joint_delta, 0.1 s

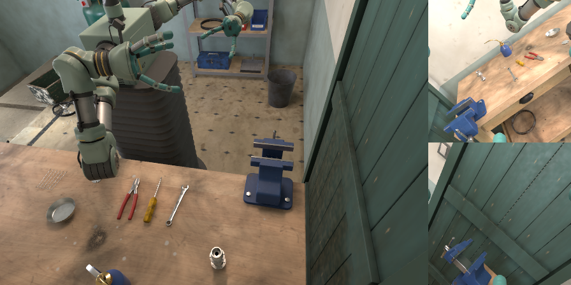R joints 40 58 38 140 -126 106 -101, 383 -345 1374, 91 40 -7, 40 -91 5, 142, tips 0 -82 147, 71 41 147, -71 41 147. L joints 108 53 -117 106 -5 65 146, 415 81 1229, -26 -96 -7, -97 26 -2, 142, tips 0 82 147, 71 -41 147, -71 -41 147. Torso joints 428. Camera 656 -908 1688, -21 66 -72, 97 23 -8

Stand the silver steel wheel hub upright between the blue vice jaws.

R499500500500500500500500t500501500i499500500m501500500
